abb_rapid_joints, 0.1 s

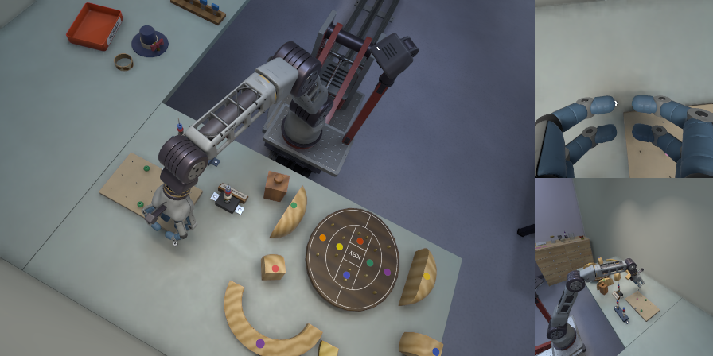R joints 14 25 67 4 65 80, 970 -154 897, 40 -4 -92, -8 -100 1, 17, tips 18 -16 131, 18 17 131, -18 17 131, -18 -16 131. Torso joints 54. Base. Camera 1119 85 1781, -41 -8 -91, -45 89 12
MoveAbsJ [14.0,25.3,66.5,3.7,64.7,79.8], vmax, fine, tool0;
g_MoveTo 16.9;
Set_thumb [18.4,-16.3,130.7];
Set_index [18.4,16.6,130.7];
Set_middle [-18.4,16.8,130.6];
Set_ring [-18.4,-16.4,130.6];
Set_torso [53.7];
Set_base [0.0,0.0,0.0];

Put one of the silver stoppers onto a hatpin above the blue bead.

MoveAbsJ [12.8,28.3,66.8,4.9,61.5,77.7], vmax, fine, tool0;
g_MoveTo 17.0;
Set_thumb [18.4,-15.8,130.3];
Set_index [18.4,16.8,130.7];
Set_middle [-18.4,16.2,130.4];
Set_ring [-18.4,-16.8,131.2];
